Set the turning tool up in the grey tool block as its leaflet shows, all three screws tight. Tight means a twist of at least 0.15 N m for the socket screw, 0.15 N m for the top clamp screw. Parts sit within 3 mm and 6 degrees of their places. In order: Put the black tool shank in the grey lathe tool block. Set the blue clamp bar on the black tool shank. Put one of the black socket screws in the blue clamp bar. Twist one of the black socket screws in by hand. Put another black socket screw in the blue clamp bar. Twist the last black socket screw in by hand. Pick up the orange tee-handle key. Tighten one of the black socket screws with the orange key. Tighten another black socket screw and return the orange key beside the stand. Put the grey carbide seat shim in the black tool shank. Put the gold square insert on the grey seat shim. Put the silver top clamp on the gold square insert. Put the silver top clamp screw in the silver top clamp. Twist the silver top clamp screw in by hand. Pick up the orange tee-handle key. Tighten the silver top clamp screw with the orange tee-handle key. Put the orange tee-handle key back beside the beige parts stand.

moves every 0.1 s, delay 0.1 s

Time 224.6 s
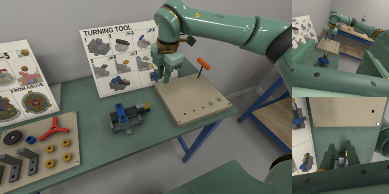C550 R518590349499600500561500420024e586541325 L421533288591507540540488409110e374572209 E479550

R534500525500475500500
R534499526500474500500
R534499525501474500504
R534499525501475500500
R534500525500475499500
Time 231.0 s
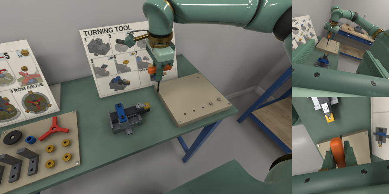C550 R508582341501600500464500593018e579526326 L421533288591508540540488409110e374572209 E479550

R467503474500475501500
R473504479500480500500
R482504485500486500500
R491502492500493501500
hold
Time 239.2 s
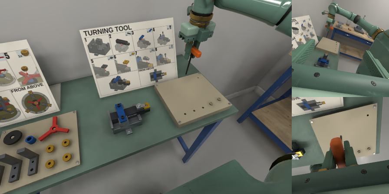C550 R544579369500600500593501537018e597531319 L421533288591507540540488409110e374572209 E479550

R540510529
R535519526
R530526522
R521525516
R513520510
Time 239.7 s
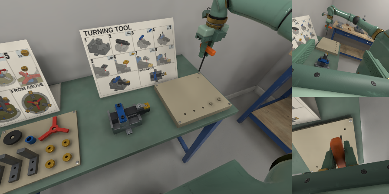C550 R565587384500600500593500537018e597533319 L421533288591507540540488409110e374572209 E479550

R505511504
R501503501
hold
hold
R500507499500501500500
R500514498
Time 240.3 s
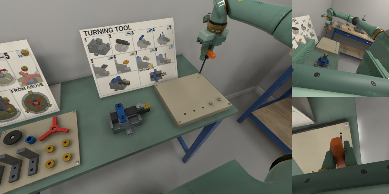C550 R568593387500600500593500537018e596536320 L421533288591507540540488409110e374572209 E479550

R500515499
R500513499
R500507500501500501500
R500502499
hold
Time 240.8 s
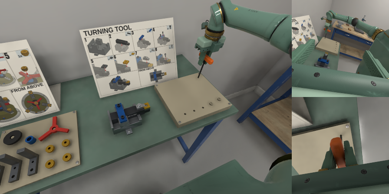C550 R568599387500600500593500537018e597539319 L421533288591507540540488409110e374572209 E479550

hold
hold
R500500500
R500501500
R500502500
R500502499
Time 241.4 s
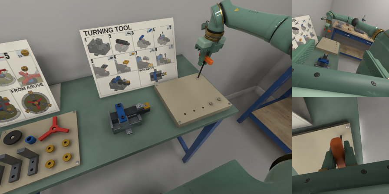C550 R568600387499600501593500537018e597539319 L421533288591507540540488409110e374572209 E479550

R500502499
R500503500
R500502500
hold
hold
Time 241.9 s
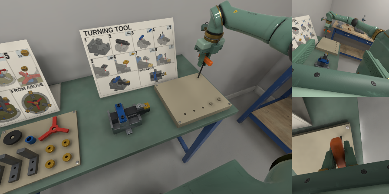C550 R568601387500600501593500537018e597540319 L421533288591507540540488409110e374572209 E479550

hold
R500505499
R500511499
R500514500
R500512500
R500507499
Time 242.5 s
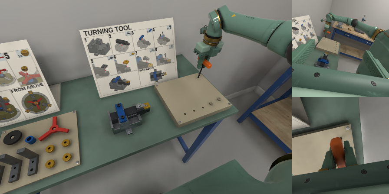C550 R568606387500600501593500537018e597542319 L421533288591507540540488409110e374572209 E479550

hold
hold
hold
R500500500500500500510
R500500500500500500509
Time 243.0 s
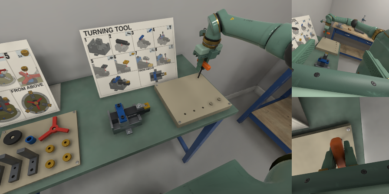C550 R568608386499600501593500537018e597543319 L421533288591507540540488409110e374572209 E479550

hold
hold
R500493499
R500483499
R500471499
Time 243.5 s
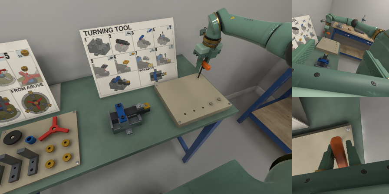C550 R568606386499600501593500537027e597542319 L421533288591507540540488409110e374572209 E479550

R501461498
R501464488503500499525
R500478473510500498500
R501488461515500498540
R501492456517500499525
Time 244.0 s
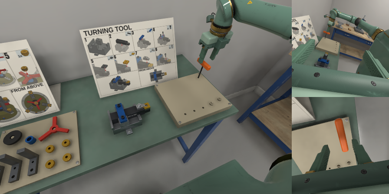C550 R568590379502599511593494536065e605536314 L421533288591507540540488409110e374572209 E479550

R500494457516500499533
R500495458515500499500
R499495464513500499511
R500495472510500499500
R500498483506500499500
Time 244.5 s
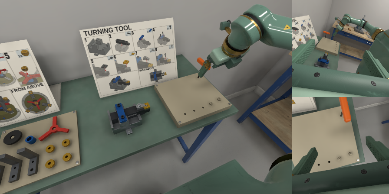C550 R568587358504592539593482533110e624537293 L421532288591507540540488409110e374572209 E479550

hold
hold
R500500500
R500499499
hold
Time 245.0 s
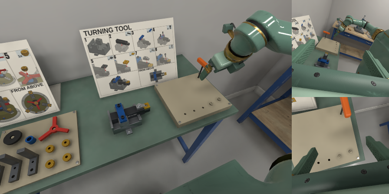C550 R568586355504590542593480532110e626538290 L421533288591507540540488409110e374572209 E479550

hold
hold
hold
hold
hold
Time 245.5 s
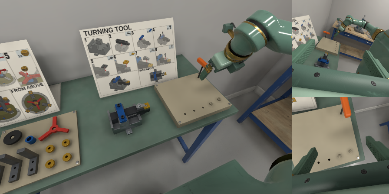C550 R568586355504590542593480532110e626538290 L421533288591507540540488409110e374572209 E479550

hold
hold
hold
hold
hold
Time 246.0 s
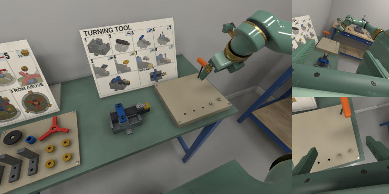C550 R568586355504590542593480532110e626538290 L421533288591507540540488409110e374572209 E479550

done
